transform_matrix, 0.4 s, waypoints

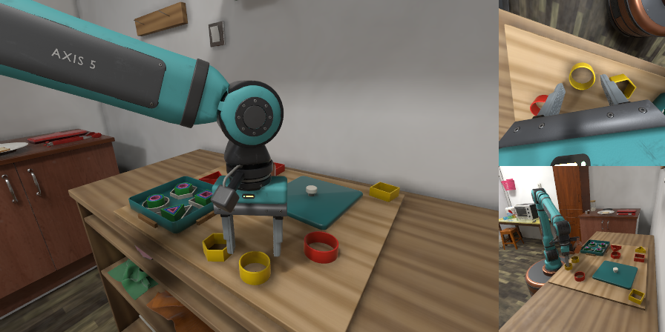R 541 -297 71, 0 0 -100, -60 80 0, 67. Base. Camera 304 -543 340, 65 68 -34, 71 -70 -5
matrix: -0.799 -0.601 0.003 0.541 -0.601 0.799 0.000 -0.297 -0.003 -0.002 -1.000 0.071; gripper: 0.067
base: 0.000 0.000 0.000

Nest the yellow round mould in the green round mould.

matrix: -0.800 -0.601 0.003 0.542 -0.601 0.800 -0.001 -0.295 -0.002 -0.003 -1.000 0.039
